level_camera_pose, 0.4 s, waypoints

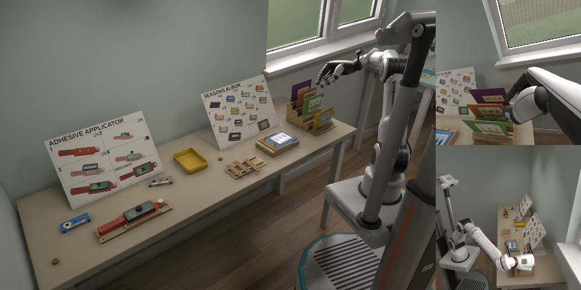R 545 713 1693, -69 65 -30, -45 -8 89, 2, tips 21 50 176, 23 83 178, 9 62 106, -14 57 94, -30 55 84. Base. Camera 924, -2 54 84, 100 4 0
R636678673431565470455492589002t500500500i500500500m500500500r500500500l500500500 B500500500

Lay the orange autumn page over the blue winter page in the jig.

R633680672431566471455492589002i500501500
